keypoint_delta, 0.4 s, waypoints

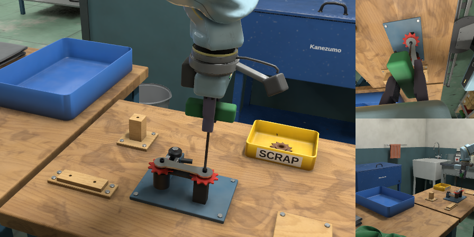R 58 300 536, 0 100 0, -26 0 -97, 21. Camera 1272, 2 48 88, 100 -4 0

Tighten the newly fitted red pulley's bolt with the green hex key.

R496504504502500473496500523
